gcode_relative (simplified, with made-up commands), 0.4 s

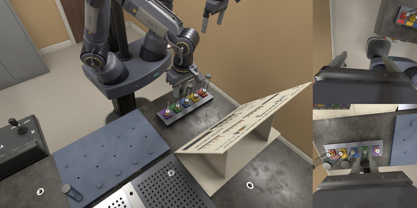R 450 -60 138, 0 0 -100, -12 -99 0, 25. L 311 301 239, 0 0 -100, 0 -100 0, 110. Base. Camera 762 -464 664, -48 43 -77, 67 74 0

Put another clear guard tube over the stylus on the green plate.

T1 G91 G1 X0.0 Y0.1 Z-1.9 A0.0 B0.0 C0.0 S39.6
